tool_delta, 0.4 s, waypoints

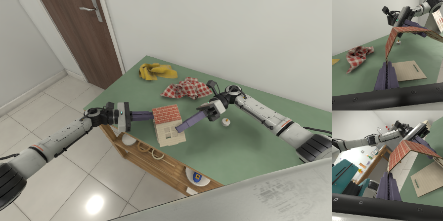R 50 445 260, -84 20 -50, -14 81 56, 2. L -49 514 371, 94 26 23, 24 0 -97, 2. Base. Head -14 52. Camera 1348, 0 79 61, 100 0 0

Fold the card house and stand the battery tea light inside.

R491522503489500467498 L500500500500500500498 B500500500 E500500
